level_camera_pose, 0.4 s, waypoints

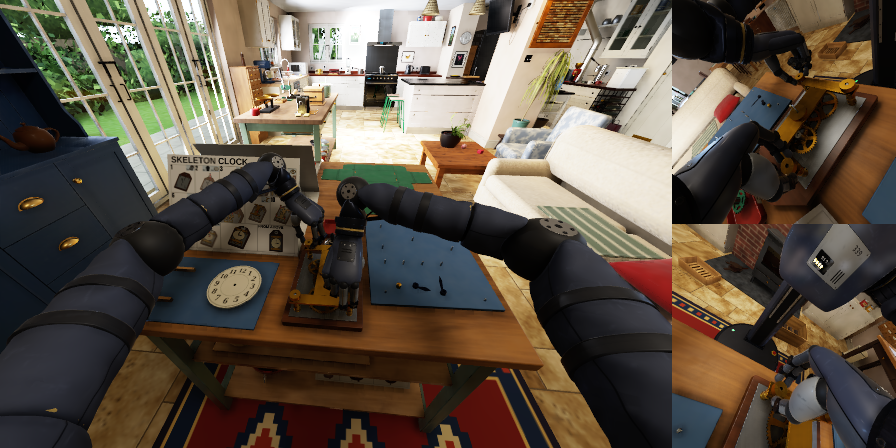R 31 421 300, 0 100 0, -20 0 -98, 19, tips 15 30 125, 25 64 126, 6 64 126, -10 40 66, -22 39 60. L -78 420 482, 0 100 0, -89 0 46, 21, tips 16 -28 124, 23 -64 125, 6 -65 125, -10 -43 56, -22 -42 51. Base. Camera 508, 0 60 80, 100 0 0
R508605325500600500480500402019t500500500i500500500m500500500r500500500l500500500 L481605371500600500411500546021t500500500i500500500m500500500r500500500l500500500 B500500500

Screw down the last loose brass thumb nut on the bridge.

R508605325500600501431501428002t502512496i498494498m500493497r500500497l501501496 L480605371499600500401499490028t499503500i500496500m500497500r500504504l501503503
